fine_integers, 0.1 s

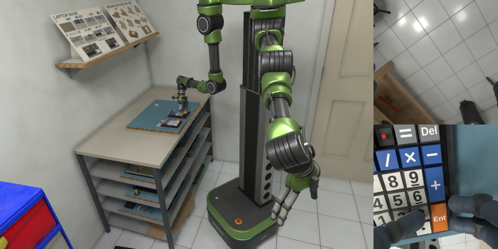R 178 -499 44, -10 -9 -99, -77 -62 14, 22, tips 0 -19 125, 12 21 130, -12 21 130. L 468 763 333, 0 -1 -100, -100 0 0, 126, tips 0 75 145, 12 -74 147, -12 -74 147. Base. Camera 932 1068 906, -38 -78 -49, -87 49 -10
17811,-49877,4374,27233,-12960,-836,2247,0,-1898,12538,1152,2053,13040,-1151,2064,13034,46825,76262,33255,22170,-22141,24,12610,0,7517,14544,1152,-7408,14653,-1151,-7408,14654,0,0,0

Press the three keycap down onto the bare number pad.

17579,-49954,3133,27198,-12952,-879,2633,0,-2298,13038,1152,2019,13035,-1151,2021,13021,46918,76368,33076,22171,-22147,12,12610,0,7519,14542,1151,-7410,14652,-1152,-7410,14652,-13,-8,-5
